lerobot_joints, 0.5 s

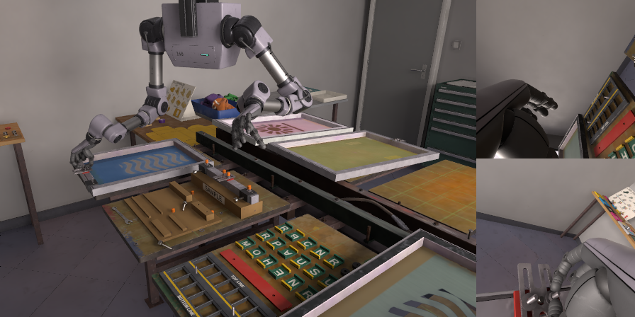R joints -9 6 93 -29 -74 77, 374 -405 36, -1 1 -100, 35 -94 -1, 3, tips 15 34 108, 22 57 110, 5 45 63, -12 43 56, -28 40 51. L joints -24 35 132 -10 -51 4, 427 414 282, 42 53 -74, -90 36 -26, 96, tips 15 12 123, 26 -105 124, 5 -106 125, -16 -106 122, -40 -102 103. Torso joints 707. Base. Camera 1434 855 668, -84 -40 -36, -43 90 0
{"right_j1.pos": -8.7, "right_j2.pos": 6.5, "right_j3.pos": 93.2, "right_j4.pos": -29.1, "right_j5.pos": -74.3, "right_j6.pos": 76.7, "right_grip.pos": 3, "right_thumb_x.pos": 14.6, "right_thumb_y.pos": 33.7, "right_thumb_z.pos": 108.3, "right_index_x.pos": 21.8, "right_index_y.pos": 57.3, "right_index_z.pos": 109.6, "right_middle_x.pos": 5.0, "right_middle_y.pos": 45.3, "right_middle_z.pos": 62.8, "right_ring_x.pos": -11.8, "right_ring_y.pos": 42.8, "right_ring_z.pos": 55.6, "right_little_x.pos": -27.8, "right_little_y.pos": 40.3, "right_little_z.pos": 50.7, "left_j1.pos": -23.9, "left_j2.pos": 35.1, "left_j3.pos": 132.2, "left_j4.pos": -10.5, "left_j5.pos": -51.5, "left_j6.pos": 3.8, "left_grip.pos": 100, "left_thumb_x.pos": 15.0, "left_thumb_y.pos": 12.0, "left_thumb_z.pos": 123.1, "left_index_x.pos": 25.9, "left_index_y.pos": -105.4, "left_index_z.pos": 124.4, "left_middle_x.pos": 5.0, "left_middle_y.pos": -106.2, "left_middle_z.pos": 125.3, "left_ring_x.pos": -16.1, "left_ring_y.pos": -106.3, "left_ring_z.pos": 121.7, "left_little_x.pos": -39.7, "left_little_y.pos": -102.0, "left_little_z.pos": 103.2, "t1.pos": 706.7, "forward.pos": 0.0, "left.pos": 0.0, "turn_left.pos": 0.0}

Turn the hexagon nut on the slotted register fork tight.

{"right_j1.pos": -19.2, "right_j2.pos": 25.0, "right_j3.pos": 102.6, "right_j4.pos": 16.4, "right_j5.pos": -46.4, "right_j6.pos": 11.6, "right_grip.pos": 5, "right_thumb_x.pos": 15.5, "right_thumb_y.pos": 33.2, "right_thumb_z.pos": 108.3, "right_index_x.pos": 21.6, "right_index_y.pos": 59.8, "right_index_z.pos": 109.7, "right_middle_x.pos": 5.0, "right_middle_y.pos": 45.3, "right_middle_z.pos": 68.9, "right_ring_x.pos": -11.8, "right_ring_y.pos": 39.8, "right_ring_z.pos": 61.7, "right_little_x.pos": -26.8, "right_little_y.pos": 37.3, "right_little_z.pos": 55.7, "left_j1.pos": -23.8, "left_j2.pos": 34.9, "left_j3.pos": 132.1, "left_j4.pos": -10.5, "left_j5.pos": -51.5, "left_j6.pos": 3.6, "left_grip.pos": 100, "left_thumb_x.pos": 15.0, "left_thumb_y.pos": 12.0, "left_thumb_z.pos": 123.1, "left_index_x.pos": 25.9, "left_index_y.pos": -105.4, "left_index_z.pos": 124.4, "left_middle_x.pos": 5.0, "left_middle_y.pos": -106.2, "left_middle_z.pos": 125.3, "left_ring_x.pos": -16.1, "left_ring_y.pos": -106.3, "left_ring_z.pos": 121.7, "left_little_x.pos": -39.7, "left_little_y.pos": -102.0, "left_little_z.pos": 103.2, "t1.pos": 706.8, "forward.pos": 0.1, "left.pos": 0.1, "turn_left.pos": 0.0}
